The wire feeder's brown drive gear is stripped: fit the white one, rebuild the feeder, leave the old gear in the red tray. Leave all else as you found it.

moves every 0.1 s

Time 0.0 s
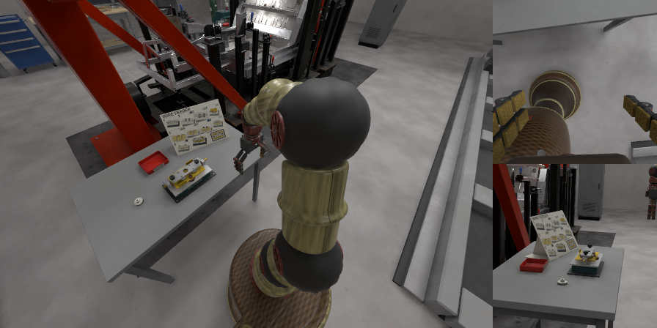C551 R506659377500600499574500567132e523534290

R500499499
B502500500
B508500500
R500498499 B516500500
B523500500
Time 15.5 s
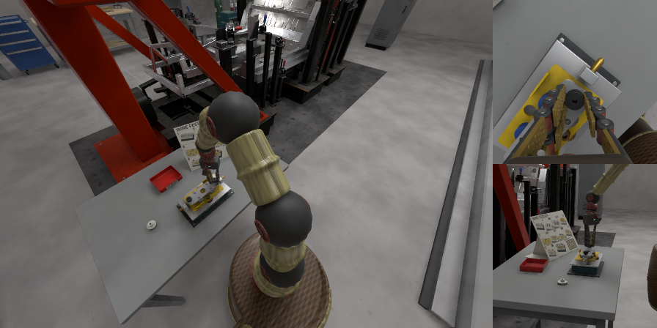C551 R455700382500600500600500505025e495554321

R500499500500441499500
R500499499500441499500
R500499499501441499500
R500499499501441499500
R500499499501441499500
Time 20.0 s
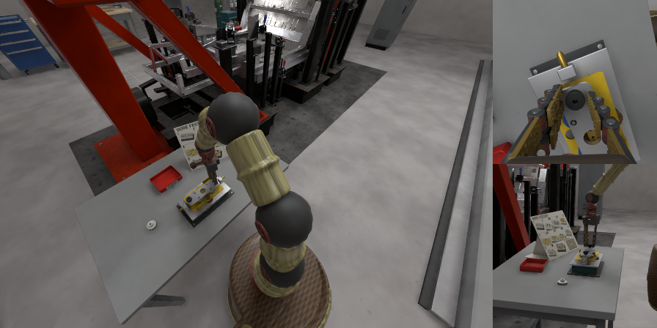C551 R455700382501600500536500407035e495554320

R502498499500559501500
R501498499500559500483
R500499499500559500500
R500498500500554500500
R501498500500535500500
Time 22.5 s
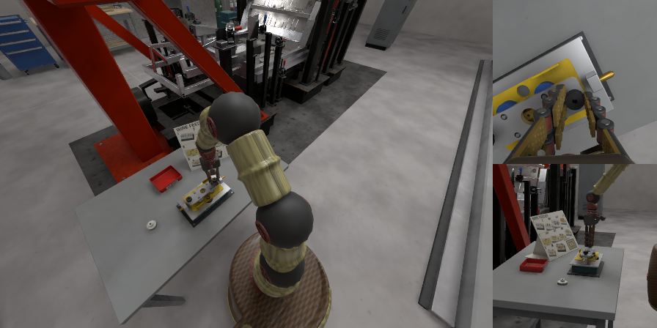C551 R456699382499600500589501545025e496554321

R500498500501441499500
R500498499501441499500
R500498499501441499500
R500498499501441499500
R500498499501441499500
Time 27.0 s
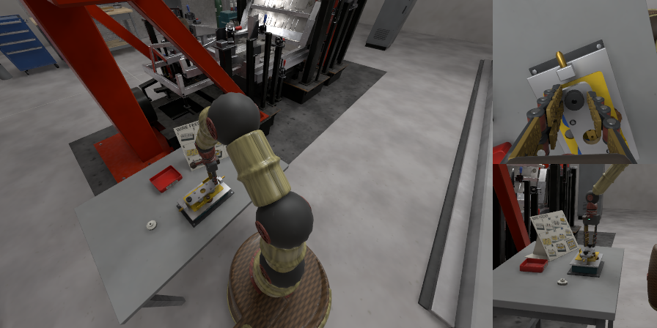C551 R456699382501600500536500407036e496555320

R501498500501559501500
R501498499500559501482
R501499499500559501500
R500499499500555500500
R500499499500535500500
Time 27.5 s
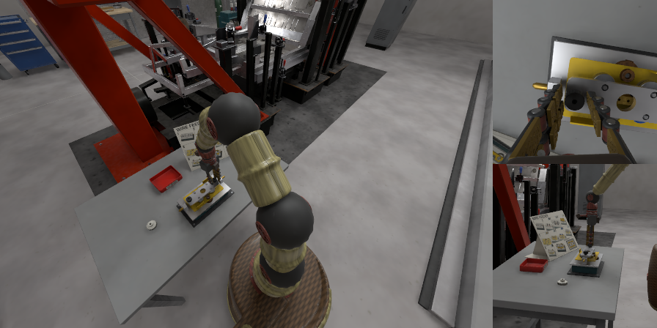C551 R455699382500600500439500421033e496555320

R501498500500514500500
hold
hold
R501498499500499500491
hold
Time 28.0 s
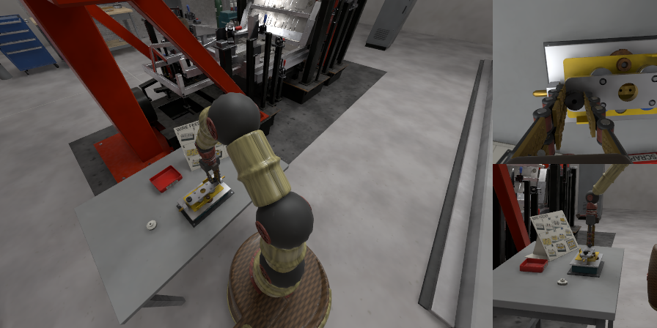C551 R456699382500600500429500429025e496555320

hold
R501498499500477500500
R501498499500454500500
R501498499500442500500
R501498499500441500500
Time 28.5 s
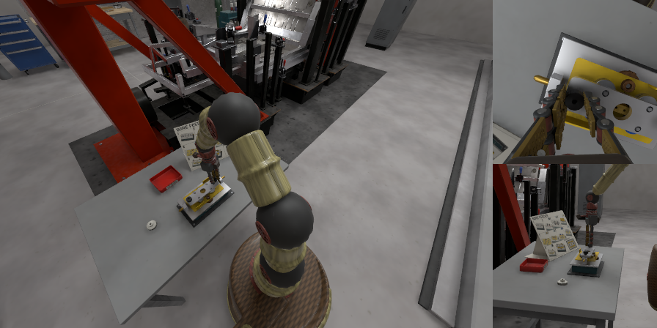C551 R456699382500600500474500403025e496555320

R501498499500441500500
R501498499500441500500
R501498500501442500500
R501498500501442500500
R501498500500441499500
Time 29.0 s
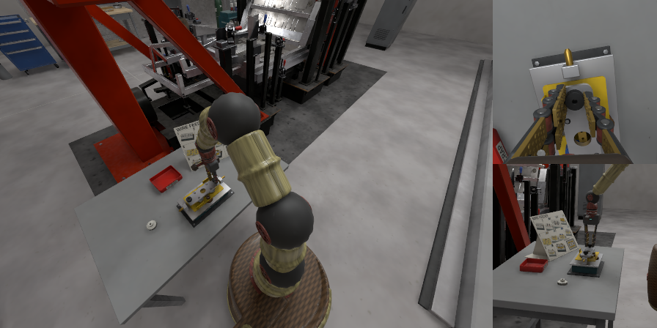C551 R456699382500600500563500422025e496555320

R501498500501441499500
R501498500501441500500
R501498500500441500500
R500498500500441500500
R500498500500441500500
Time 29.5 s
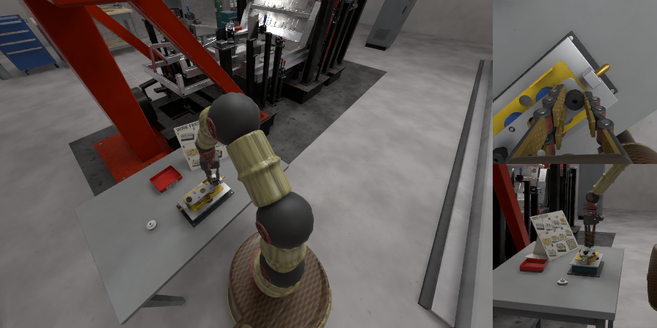C551 R456699382500600500597500526025e496555320

R500498499500441500500
R500498499500442499500
R500498499500442499500
R500498499500441500500
R500498499501441500500
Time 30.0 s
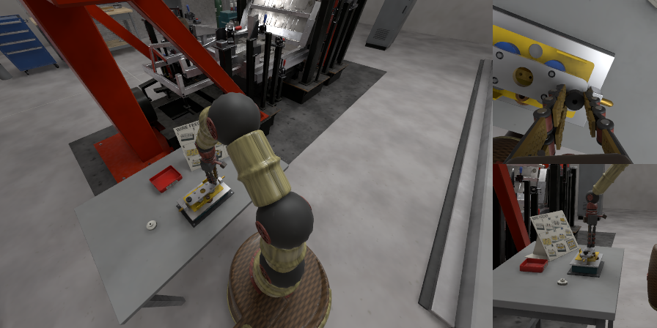C551 R455699382500600500526500597025e496555320

R500498499501441500500
R500498499500441500500
R500498499500441499500
R500498499501442500500
R501498499500442500500
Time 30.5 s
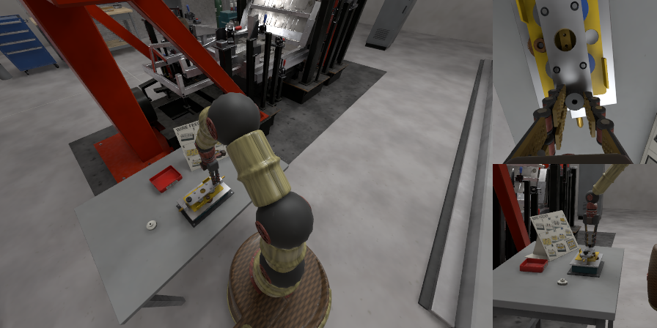C551 R455699382500600500429500571025e496555320

R501498499500441500500
R501498499501441500500
R501498499500441500500
R501498499500445500515
R501498499500465500511
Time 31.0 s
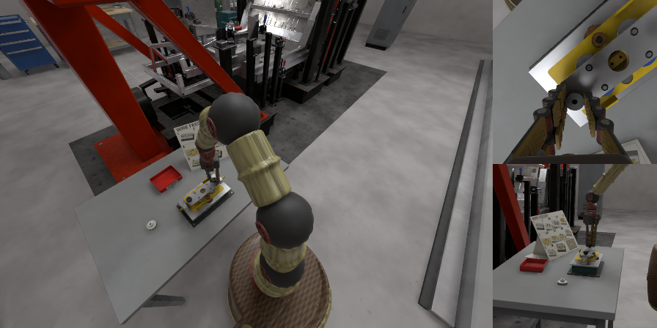C551 R456699382500600500403500476025e496554320

R501498499501486500500
Re494498507
hold
hold
R501499499500504500500
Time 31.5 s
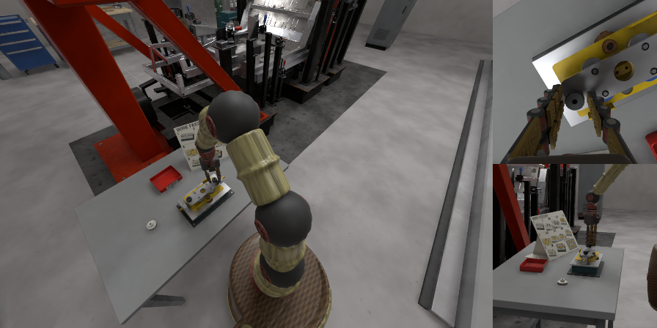C551 R456699382500600501407500464036e496554320

R501499499500523500500
R501498499500544500500
R501498500500556500500
R501498500500559500500
R501499500500559501500
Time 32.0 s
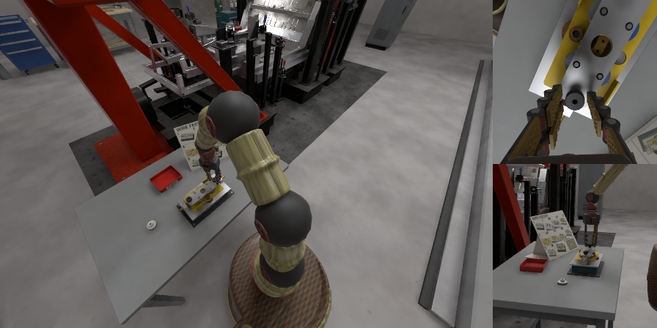C551 R456699382501600500406501535036e495554321

R501499499500559501500
R501498499500559501500
R500498499500559500500
R500498499500558500500
R501499499500558500482
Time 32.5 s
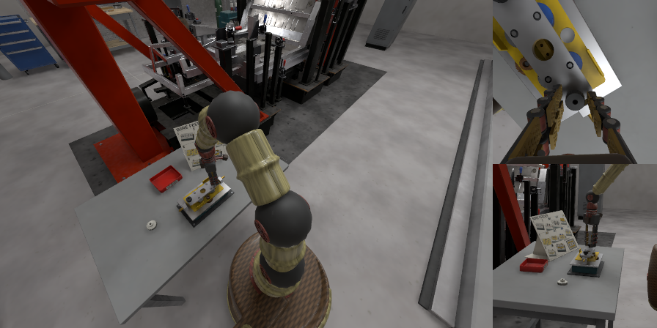C551 R455699382500600500474500597036e495554321

R501499500500559501500
R501499500500555501500
R501498500500536500500
hold
hold
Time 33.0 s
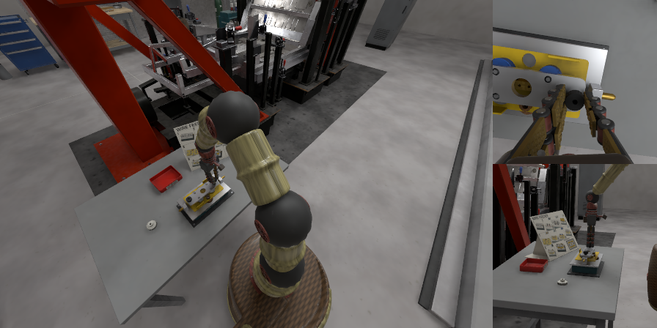C551 R455699382501600500554500584027e495554321

hold
R501498499
hold
hold
R501498499500477500500
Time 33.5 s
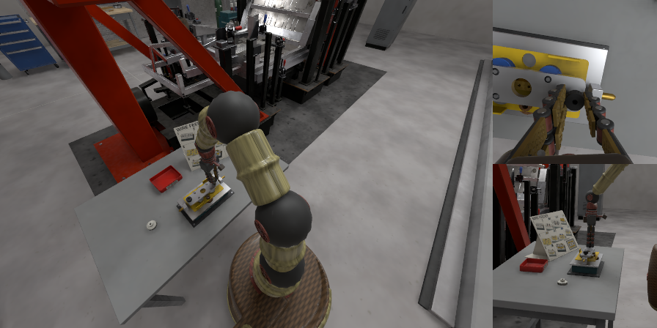C551 R456699382501600500554499584025e495554320

R501498499500454500500
R501498499500442500500
R501498499500441500500
R501498499500441500500
R501498499500441499500
